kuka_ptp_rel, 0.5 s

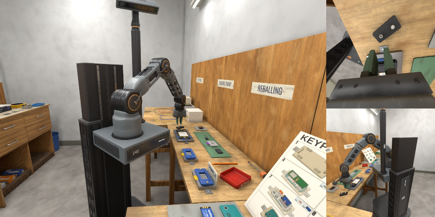R joints -95 50 89 4 39 134, 5 522 63, -5 6 -100, 68 74 1, 17. Torso joints 537. Base. Camera 678 -438 434, -64 73 -22, 75 66 1

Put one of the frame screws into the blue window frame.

PTP_REL {A1 -2.71, A2 5.90, A3 -10.42, A4 -3.49, A5 6.95, A6 5.33}
